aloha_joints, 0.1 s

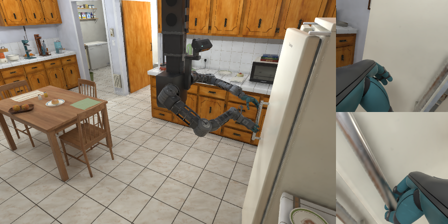R joints 58 13 -78 85 -3 -74 148, 664 59 1021, 63 53 -57, 64 -77 0, 4, tips 15 36 123, 23 50 124, 3 60 125, -13 61 121. L joints 45 68 -53 115 31 -44 114, 619 267 1090, 47 -61 -64, -80 -60 -1, 89, tips 15 5 125, 21 -99 125, 4 -99 125, -12 -99 122. Torso joints 502. Base. Camera 571 -1420 1824, -36 81 -45, 91 41 0
[0.778, 1.185, -0.927, 2.001, 0.536, -0.772, 1.995, 0.93, 0.015, 0.005, 0.125, 0.021, -0.099, 0.125, 0.004, -0.099, 0.125, -0.012, -0.099, 0.122, 1.015, 0.220, -1.369, 1.488, -0.047, -1.293, 2.587, 0.04, 0.015, 0.036, 0.123, 0.023, 0.050, 0.124, 0.003, 0.060, 0.125, -0.013, 0.061, 0.121, 0.502, 0.000, 0.000, 0.000]

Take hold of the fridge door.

[0.778, 1.183, -0.927, 2.001, 0.534, -0.773, 1.996, 0.93, 0.015, 0.005, 0.125, 0.021, -0.099, 0.125, 0.004, -0.099, 0.125, -0.012, -0.099, 0.122, 0.981, 0.374, -1.392, 1.721, -0.044, -1.256, 2.568, 0.00, 0.019, 0.064, 0.110, 0.020, 0.039, 0.118, 0.005, 0.049, 0.120, -0.012, 0.057, 0.120, 0.502, 0.000, 0.000, 0.000]
